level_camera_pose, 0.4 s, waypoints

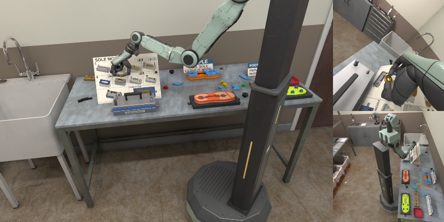R -306 641 1334, -2 100 2, -99 -2 -11, 11, tips 22 35 128, 24 76 130, 8 54 76, -13 51 67. Base. Camera 825, -2 57 82, 100 4 0
R424660584498600502401498489011t500500500i500500500m500500500r500500500 B500500500

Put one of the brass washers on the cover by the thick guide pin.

R414676567498600500401498489000t501504499i501494498
